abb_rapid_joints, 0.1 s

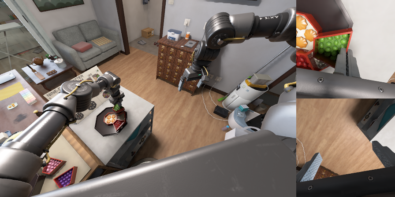R joints 121 49 -119 120 -76 15 158, 454 -344 364, 0 0 -100, 0 100 0, 110. L joints 77 -6 -118 33 -63 14 -4, 628 100 88, 0 0 -100, 65 -76 0, 2. Torso joints 822. Base. Head -14 52. Camera 123 -18 770, 60 -15 -79, -24 -97 0
T_ROB_R: MoveAbsJ [121.0,48.9,-118.8,119.7,-76.1,14.9,157.6], vmax, fine, tool0;
T_ROB_R: g_MoveTo 110.0;
T_ROB_L: MoveAbsJ [76.5,-5.5,-118.5,33.3,-63.1,14.2,-4.0], vmax, fine, tool0;
T_ROB_L: g_MoveTo 2.0;
Set_torso [821.9];
Set_base [0.0,0.0,0.0];
Set_head [-13.8,52.2];

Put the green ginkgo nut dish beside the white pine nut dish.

T_ROB_R: MoveAbsJ [121.0,48.9,-118.9,119.7,-76.1,14.9,157.6], vmax, fine, tool0;
T_ROB_L: MoveAbsJ [74.8,-7.3,-120.5,29.2,-61.9,16.1,-4.9], vmax, fine, tool0;
T_ROB_L: g_MoveTo 0.0;
Set_base [0.0,0.1,0.0];
